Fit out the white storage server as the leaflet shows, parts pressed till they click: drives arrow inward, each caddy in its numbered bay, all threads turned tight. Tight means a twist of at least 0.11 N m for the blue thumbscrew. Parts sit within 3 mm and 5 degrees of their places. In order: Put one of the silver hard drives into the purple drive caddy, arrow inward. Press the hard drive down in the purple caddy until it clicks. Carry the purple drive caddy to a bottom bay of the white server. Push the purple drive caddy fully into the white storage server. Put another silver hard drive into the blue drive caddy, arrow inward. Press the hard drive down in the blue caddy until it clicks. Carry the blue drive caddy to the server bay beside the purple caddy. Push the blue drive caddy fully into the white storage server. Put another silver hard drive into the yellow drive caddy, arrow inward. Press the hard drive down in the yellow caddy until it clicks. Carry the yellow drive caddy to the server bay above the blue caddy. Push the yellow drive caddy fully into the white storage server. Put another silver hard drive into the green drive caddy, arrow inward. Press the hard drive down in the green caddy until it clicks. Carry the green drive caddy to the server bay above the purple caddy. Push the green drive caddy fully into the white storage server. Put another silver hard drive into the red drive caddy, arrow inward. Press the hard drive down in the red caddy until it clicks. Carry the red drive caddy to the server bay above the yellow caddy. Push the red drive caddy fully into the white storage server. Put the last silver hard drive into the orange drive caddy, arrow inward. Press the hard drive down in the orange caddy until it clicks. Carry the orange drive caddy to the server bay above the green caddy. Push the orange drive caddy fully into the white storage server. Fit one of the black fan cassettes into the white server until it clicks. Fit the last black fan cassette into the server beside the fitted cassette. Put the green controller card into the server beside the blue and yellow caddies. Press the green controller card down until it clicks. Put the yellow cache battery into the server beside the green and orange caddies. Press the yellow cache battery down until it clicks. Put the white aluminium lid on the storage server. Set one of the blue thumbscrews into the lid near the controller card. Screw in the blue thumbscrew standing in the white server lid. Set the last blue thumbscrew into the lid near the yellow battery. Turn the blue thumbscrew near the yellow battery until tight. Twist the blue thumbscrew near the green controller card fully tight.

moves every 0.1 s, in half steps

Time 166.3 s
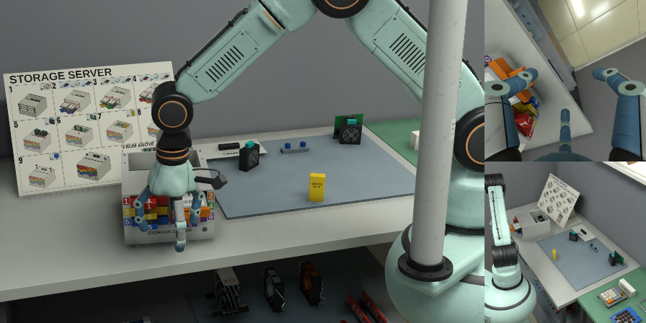C526 R470668516498600502434500425096t500445647i549528647m451528647e540552521

R494492532
R492496543
R491498546t500499500
R493498539
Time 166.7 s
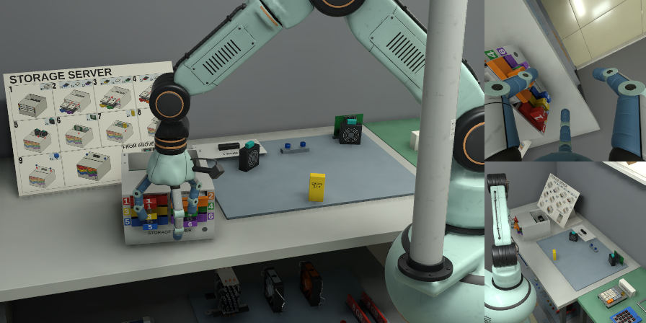C526 R468667525498600502434500425096t500445647i549528647m451528647e540552525

R495498528
R496498519
R498500511
R499500504t500499500
